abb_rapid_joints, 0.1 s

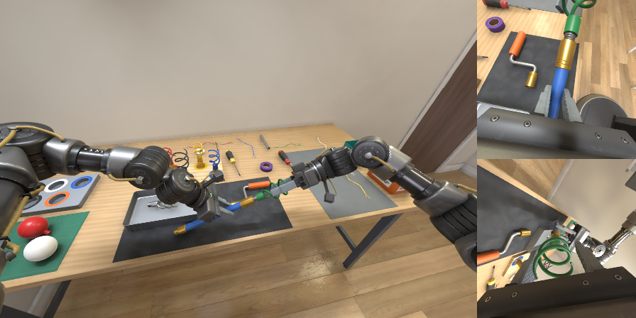R joints 69 37 -60 93 -63 32 90, 519 -78 170, -21 88 -43, -80 11 60, 70. L joints 95 37 -107 124 -37 -17 -87, 484 67 98, 26 -59 -76, -95 -28 -11, 21. Torso joints 674. Base. Camera 137 7 581, 79 6 -61, 8 -100 0
T_ROB_R: MoveAbsJ [68.8,36.8,-60.4,93.1,-63.0,32.4,89.7], vmax, fine, tool0;
T_ROB_R: g_MoveTo 69.6;
T_ROB_L: MoveAbsJ [95.0,36.5,-107.4,124.3,-36.6,-16.8,-86.8], vmax, fine, tool0;
T_ROB_L: g_MoveTo 21.4;
Set_torso [673.8];
Set_base [0.0,0.0,0.0];

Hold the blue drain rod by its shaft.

T_ROB_R: MoveAbsJ [70.7,38.3,-64.9,94.3,-58.3,33.4,59.8], vmax, fine, tool0;
T_ROB_L: MoveAbsJ [95.0,36.7,-107.3,124.5,-36.4,-16.9,-86.9], vmax, fine, tool0;
T_ROB_L: g_MoveTo 7.6;
